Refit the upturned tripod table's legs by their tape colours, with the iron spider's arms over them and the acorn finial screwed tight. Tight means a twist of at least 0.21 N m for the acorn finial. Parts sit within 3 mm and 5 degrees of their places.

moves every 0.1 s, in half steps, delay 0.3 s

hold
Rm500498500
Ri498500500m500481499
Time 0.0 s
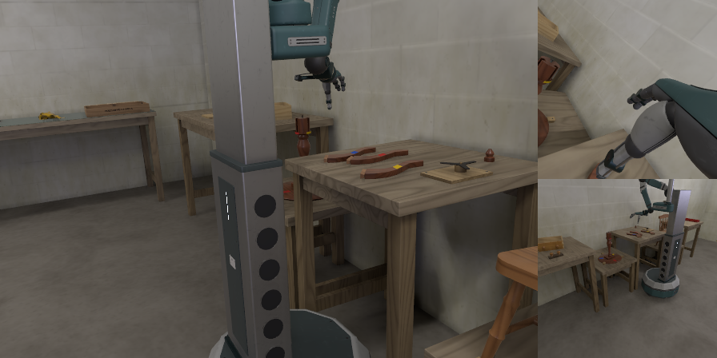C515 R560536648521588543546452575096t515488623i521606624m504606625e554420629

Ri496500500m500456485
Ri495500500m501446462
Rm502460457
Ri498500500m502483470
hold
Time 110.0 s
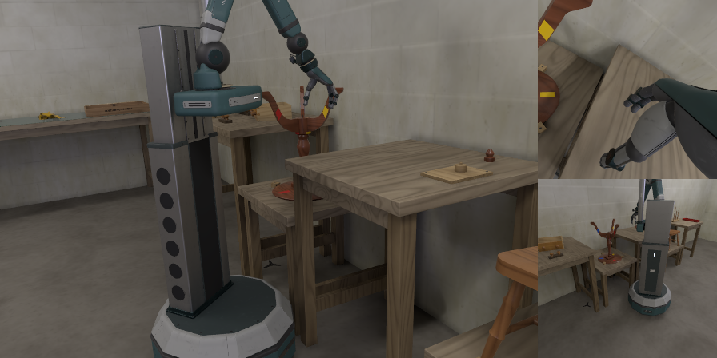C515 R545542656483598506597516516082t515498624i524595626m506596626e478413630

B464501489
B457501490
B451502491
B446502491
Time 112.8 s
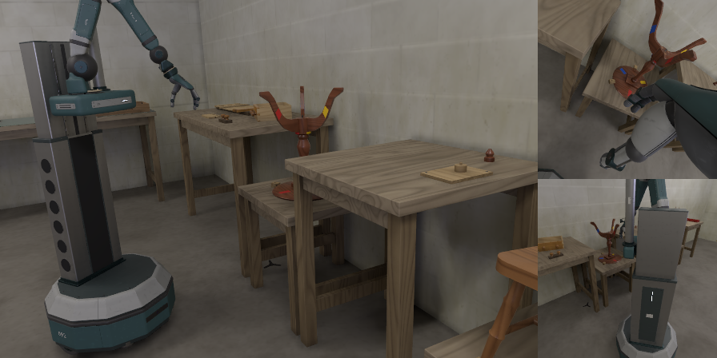C515 R402542732483598506598516515082t515498624i524595626m506596626e335413706

hold
hold
hold
hold
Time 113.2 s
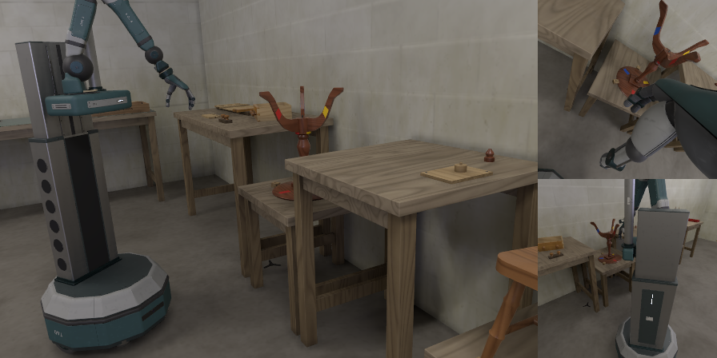C515 R399542734483598506597516516082t515498624i524595626m506596626e332413708

hold
hold
hold
R502508521500492500500
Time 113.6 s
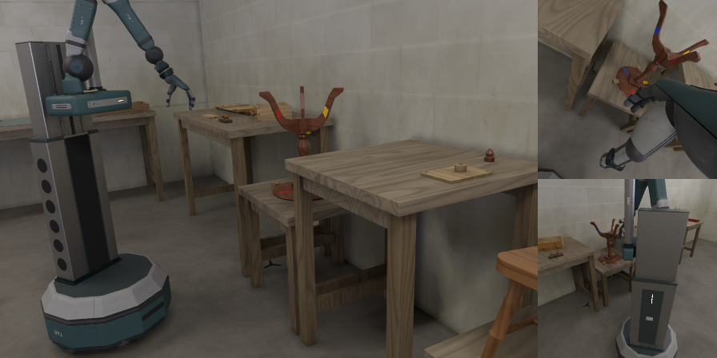C515 R399542734483598506597516516082t515498624i524595626m506596626e332413708

R504516547498484499500
R506526573498476499500
R503530591498472499500
R496532599498470499500
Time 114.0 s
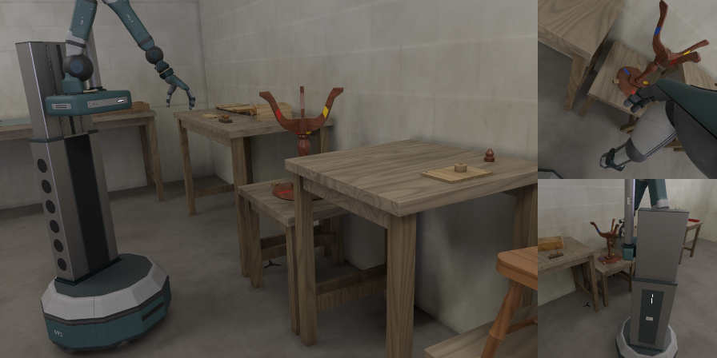C515 R399543736483598505597516519082t515498624i524595626m506596626e335414710

R491532602499470497500
R487532603499470497500
R481532601499470497500
R475532601499470497500
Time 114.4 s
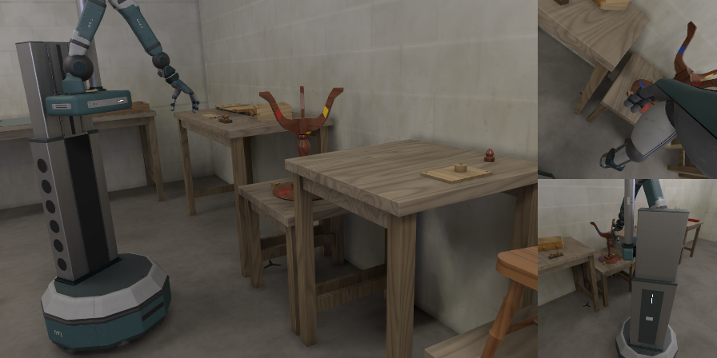C515 R400549755483598499591516538082t515498624i524595626m506596626e343419720

R471530600499472497500
R464530600499472497500
R461530597499472497500
R455528595499474497500
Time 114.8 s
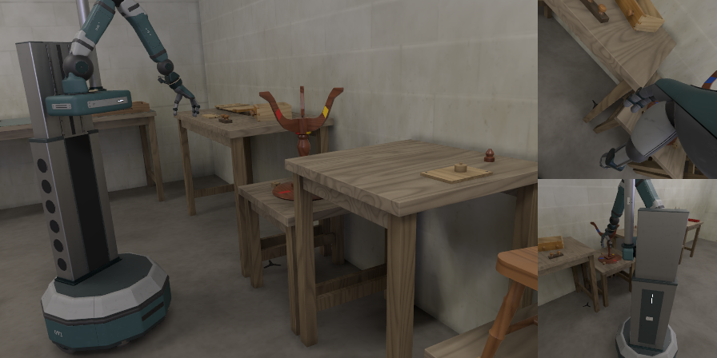C515 R396556775485599494581516557082t515498624i524595626m506596626e347425732

R452528592499474497500
R454524580499476497500
R460520567501480498500
R467516551501486498500
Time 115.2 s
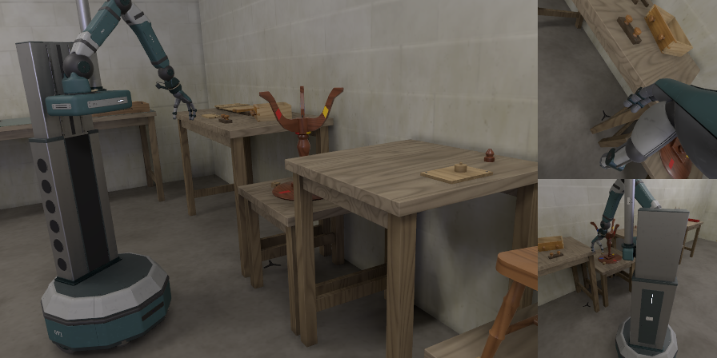C515 R389562795488599489568516572082t515498624i524595626m506596626e346432744

R475512534500490500500
R486504519
hold
R497500501
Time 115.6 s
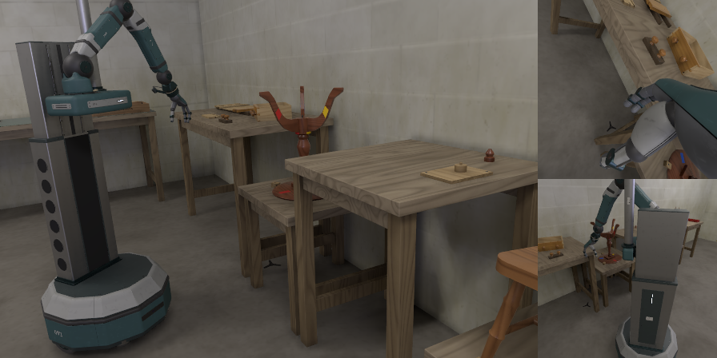C515 R381567807491599487558516580082t515498624i524595626m506596626e344436750

hold
hold
hold
Ri500501499m500499500
Rt500498500i498504499m499484497
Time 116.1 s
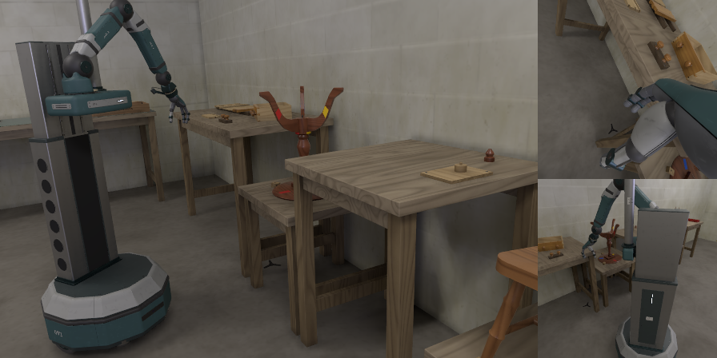C515 R380567809491599487557516581082t515498624i524595626m506596626e344436751

Rt500494500i495507499m499463483
Rt500491499i493509499m500453460
Rt500493499i494506499m501468456
Rt500496499i496503499m501487473
hold
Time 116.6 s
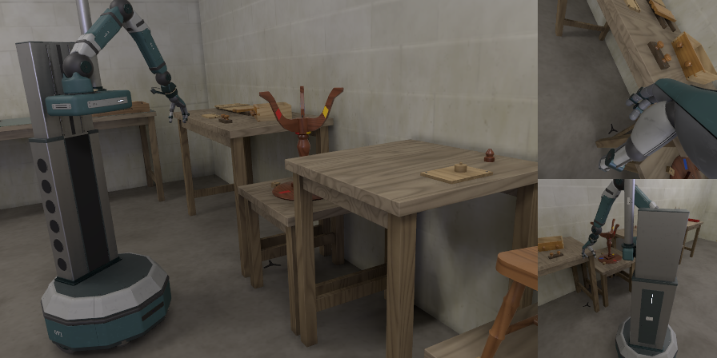C515 R380567809491599487557516581073t515492624i519603625m505557606e344436751

Rm500499494
hold
R487496496500498500500t500515501i500488502
R466490487500496500500t500516501
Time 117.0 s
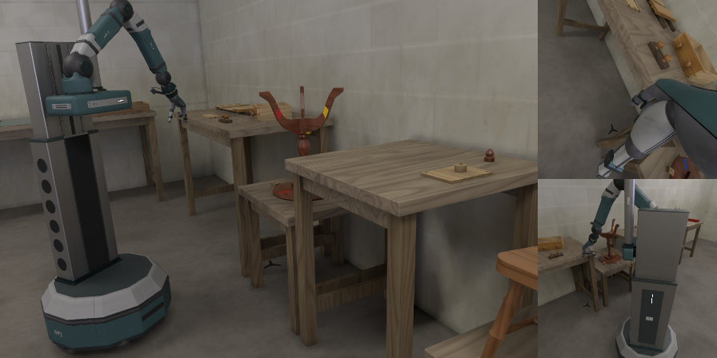C515 R380567809491599487557516581072t515488623i515606624m506544578e344436751

R441482475501492498500t500513498i500487500
R419474464503488499500t500509493i500489492
R406470458501486498500t501511485i500489486
R404470453500486500500t501510485i501489484
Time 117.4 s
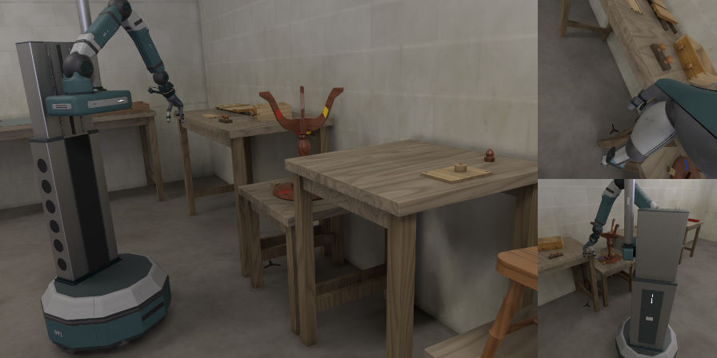C515 R373565806492599487554515583049t515503624i515593626m506543574e341433749

R411472451500488500500t500505494i500495495
R424474455500488500500t499502498i500498499m500500499
R440480464500490500500t500502497i500498497m500500501
R454486473499494502500t499500500i500500499m501500500
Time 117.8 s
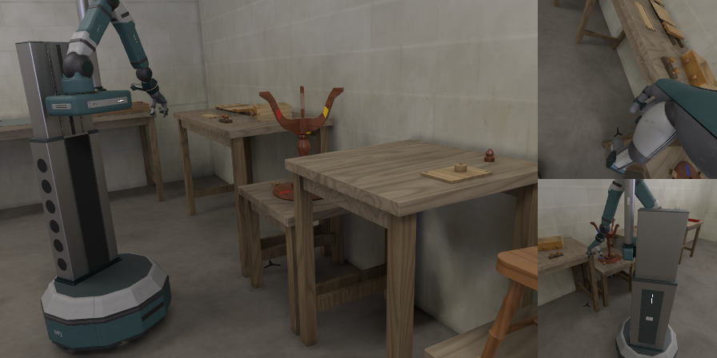C515 R355559796494599488546514588030t516515609i516578610m506543574e330423741

R472492483499496502500t500502500i500498499m500500498
R486496491t500499500i500502500m500501500
Rt500502498i500499498m500500499
Rt500503498i500498498m500500497
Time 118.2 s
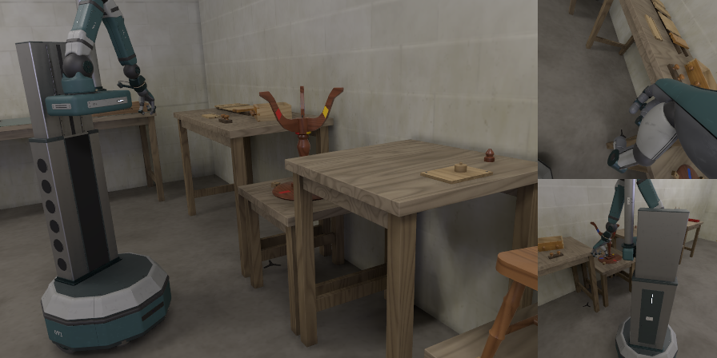C515 R345555789495599488541513590029t515517609i516577610m506543574e325419736

Rt500503499i500497499
Rt500500499i500500499m500500502
R500502500i500501500
R500506500e500508500
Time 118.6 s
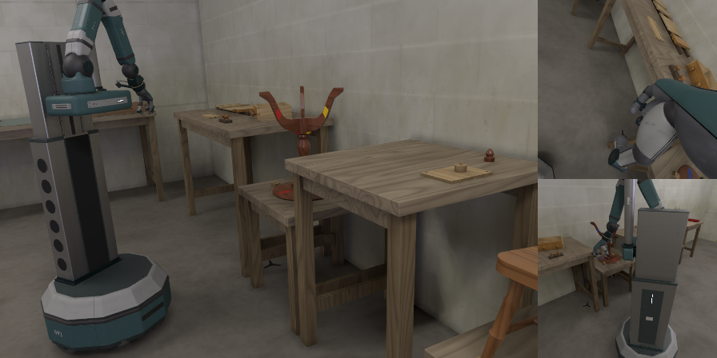C515 R344555789495599487541514590025t516519607i516575608m506544571e324419735

R500514500e500514500
R500520500e501522498
R500526500e501528498
R500532500e499534497
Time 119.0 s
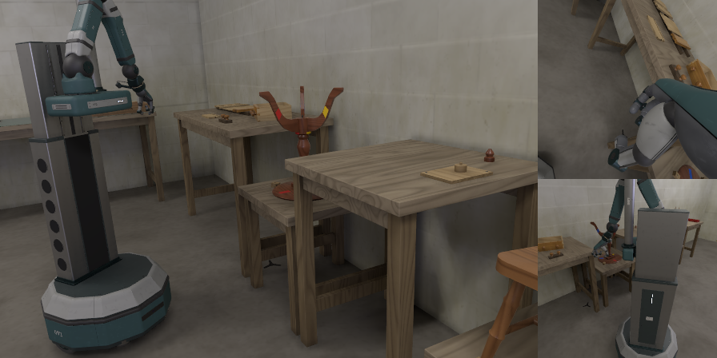C515 R344557789494599487541514590026t516518606i516576608m506544574e324420736

R500540500e500540500
R500546500e501544503
R500550500e504548508
R500550500e504546508
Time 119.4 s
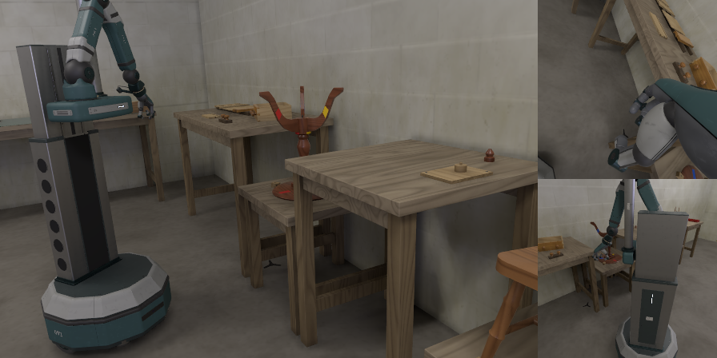C515 R344564789494599487541514590026t516518606i516576608m506544574e324427736

R500546500e503544505
R500540500e500542500
R501540498e499540497
R501544498e500544500
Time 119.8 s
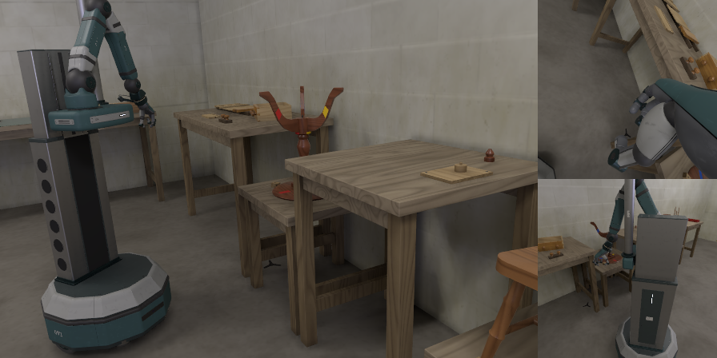C515 R344575789494599487541514590026t516518606i516576608m506544574e325437737

R500544500e500544500
R500544500e500544500
R500540500e499542497
R500542500e500542500
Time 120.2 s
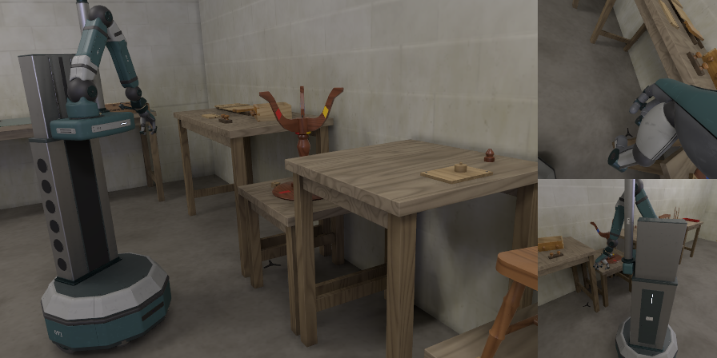C515 R344584789494599487541514590026t516518606i516576608m506544574e325447737

R500540500e500542500
R500540500e500540500
R500540500e501540498
R500544500e500542500
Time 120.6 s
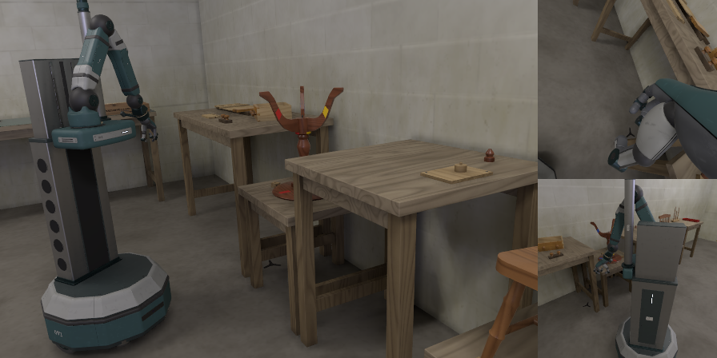C515 R344593789494599487541514590026t516518606i516576608m506544574e325456737

R500542500e501544498
R501544498e500542500
R501544498e500542500
R500542500e499542497
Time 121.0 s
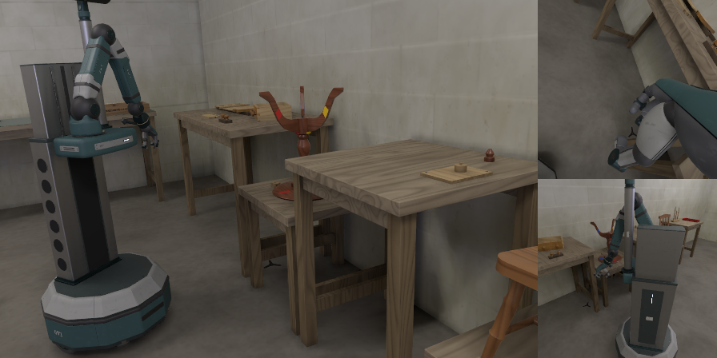C515 R345602789494599487541514590026t516518606i516576608m506544574e325465737

R500542500e498544499
R500542500e500542500
R500540500e500542500
R500542500e499542502
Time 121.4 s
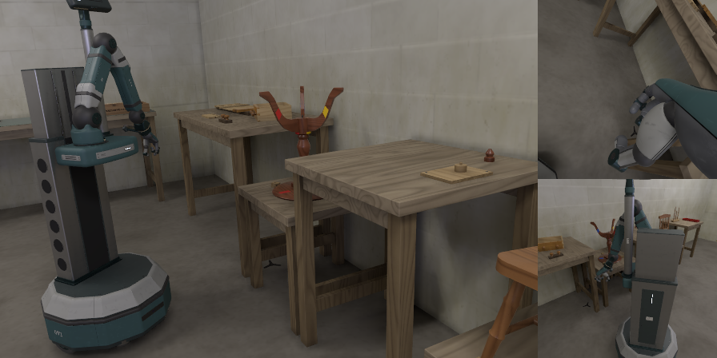C515 R345611789494599487541514590026t516518606i516576608m506544574e325474737

R500542500e500542500
R500544500e500544500
R500544500e500544500
R500544500e500544500
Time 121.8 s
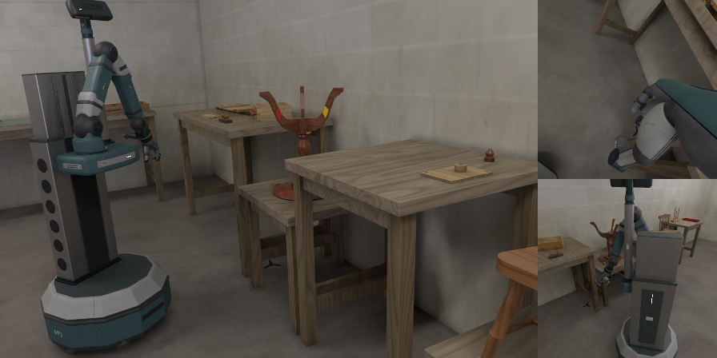C515 R345620789494599487541514590026t516518606i516576608m506544574e325483737

R500542500e500542500
R499542497e500542500
R499540497e500540500
R500540500e500540500
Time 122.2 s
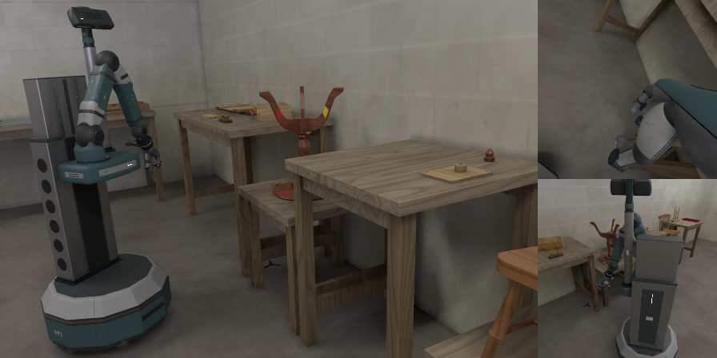C515 R345630789494599487541514590026t516518606i516576608m506544574e325492737

R500540500e500540500
R500538500e499540497
R500540500e499540497
R500542500e500544500
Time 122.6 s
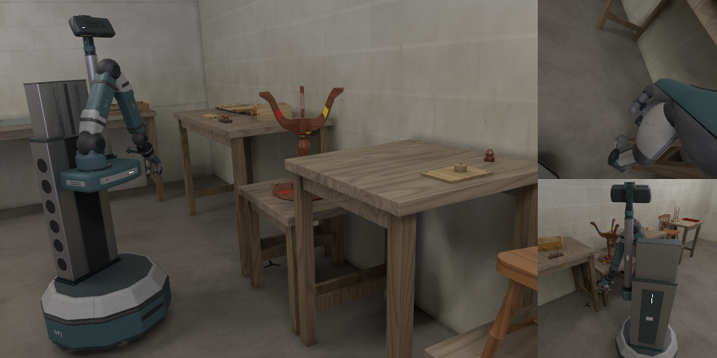C515 R344638789494599487541514590026t516518606i516576608m506544574e325501737

R500542500e500542500
R500540500e500540500
R500536500e499538497
R500532500e496536492
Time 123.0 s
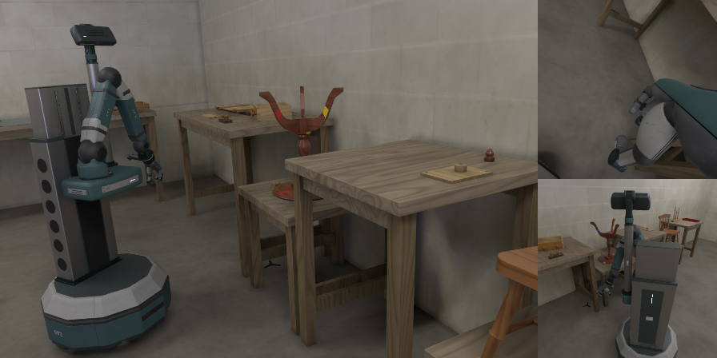C515 R344647789494599487541514590026t516518606i516576608m506544574e325510737

R500524500e495530490
R500518500e498520493
R500510500e501512498
hold
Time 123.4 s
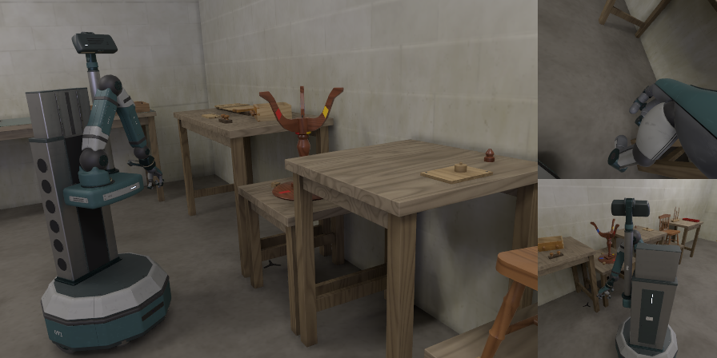C515 R344654789494599487541514590026t516518606i516576608m506544574e324517736

hold
hold
R501504498
R501510498e501510503
R500520500e500520500
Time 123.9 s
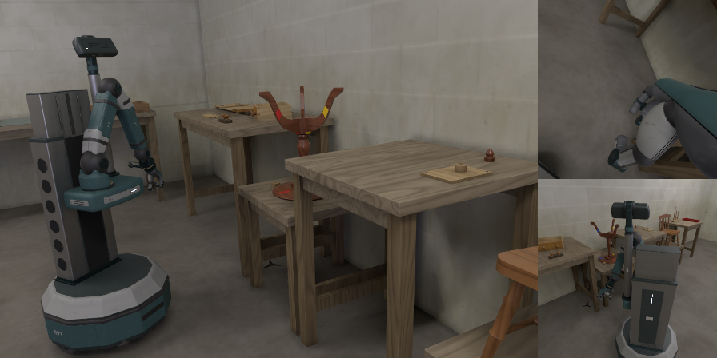C515 R344655789494599487541514590026t516518606i516576608m506544574e324519735

R500528500e500530500
R500534500e500536500
R500542500e501542503
R500552500e504548508
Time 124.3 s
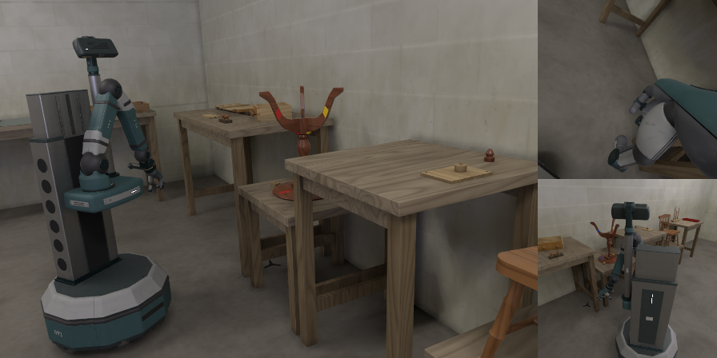C515 R344658789494599487541514590026t516518606i516576608m506544574e324522736

R500552500e504548508
R500548500e503546505
R500544500e499542502
R500542500e500542500
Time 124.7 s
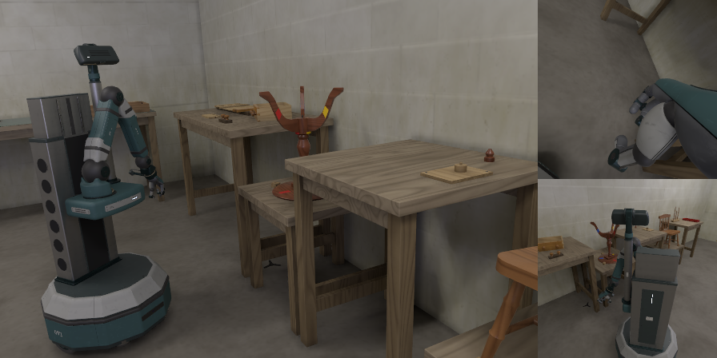C515 R344668789494599487541514590026t516518606i516576608m506544574e325532737

R500542500e500542500
R500540500e499540497
R500542500e500542500
R500540500e501542498
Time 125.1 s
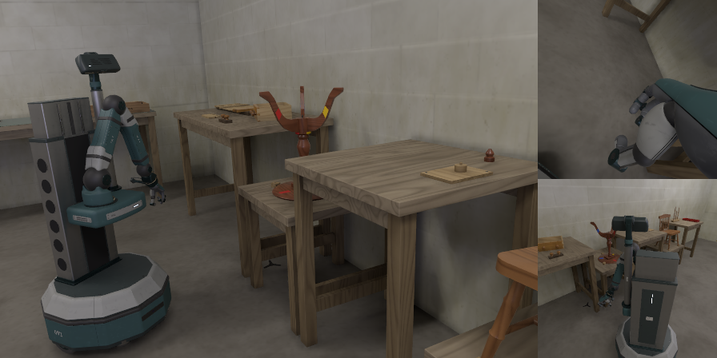C515 R344677789494599487541514590026t516518606i516576608m506544574e325541737

R500542500e500542500
R500540500e500542500
R500540500e500540500
R501538498e499540497
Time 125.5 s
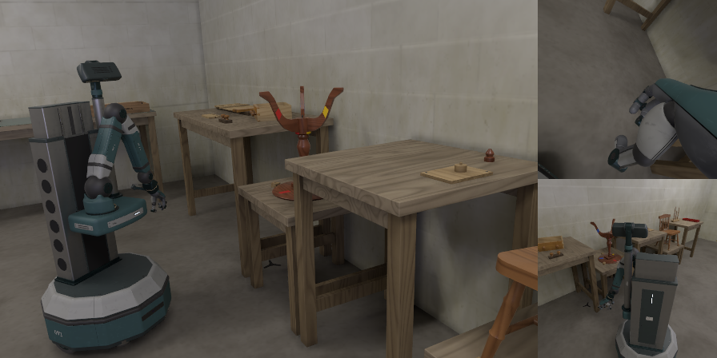C515 R344686789494599487541514590026t516518606i516576608m506544574e325550737

R501542498e500542500
R500544500e501544503
R500542500e500542500
R500540500e499542497
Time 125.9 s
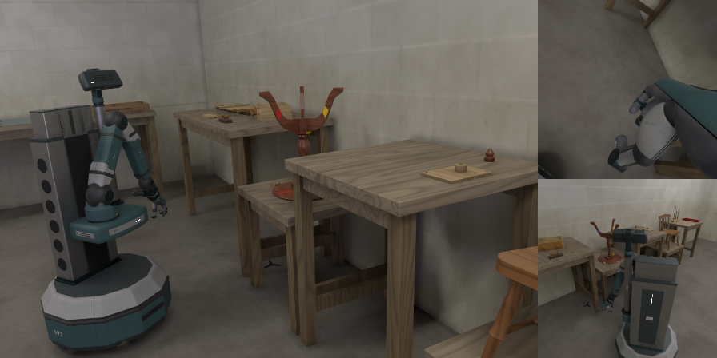C515 R345695789494599487541514590026t516518606i516576608m506544574e325559737

R500544500e500544500
R500544500e500544500
R500542500e500542500
R500540500e500542500
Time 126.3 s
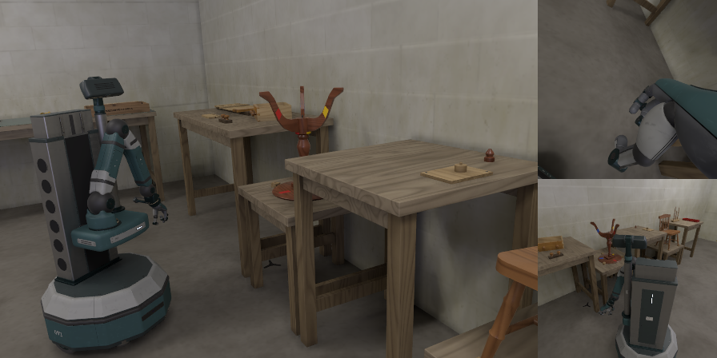C515 R345704789494599487541514590026t516518606i516576608m506544574e325568737

R500542500e500542500
R500542500e500542500
R500542500e500542500
R500536500e497540495
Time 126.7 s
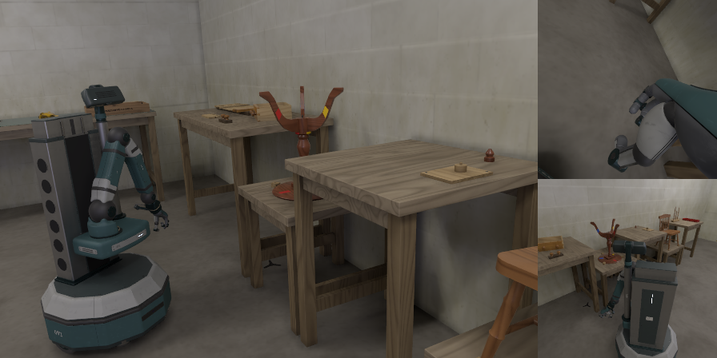C515 R344713789494599487541514590026t516518606i516576608m506544574e325577737

R500528500e493534487
R500518500e495524490
R500510500
hold
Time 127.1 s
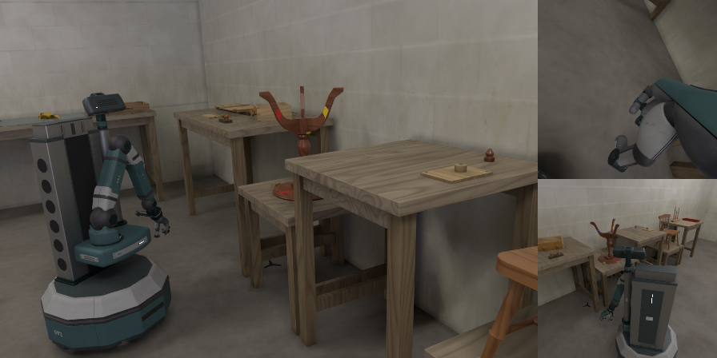C515 R344722789494599487541514590026t516518606i516576608m506544574e324585736

hold
hold
hold
B500500498
